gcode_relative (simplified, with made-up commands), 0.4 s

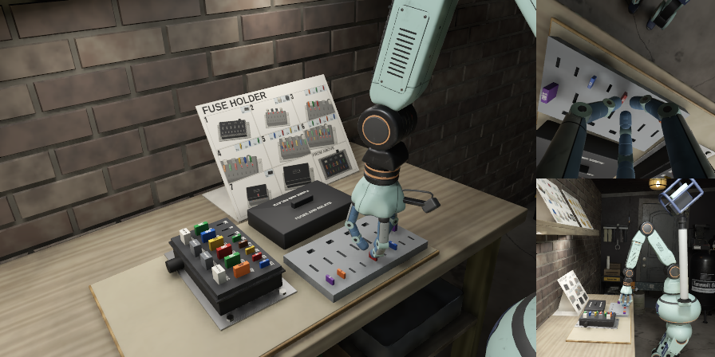R 334 71 65, 7 1 -100, -10 100 0, 15, tips 0 -15 147, 13 8 146, -13 8 146. Base. Camera -175 546 555, 80 -41 -44, -48 -87 -6

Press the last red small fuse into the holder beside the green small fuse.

G91 G1 X0.2 Y-1.8 Z-13.6 A0.0 B0.0 C0.0 S19.7
M100 (thumb) 0.0 -3.2 0.3
M100 (index) 2.2 1.2 0.0
M100 (middle) -2.7 0.9 -0.1
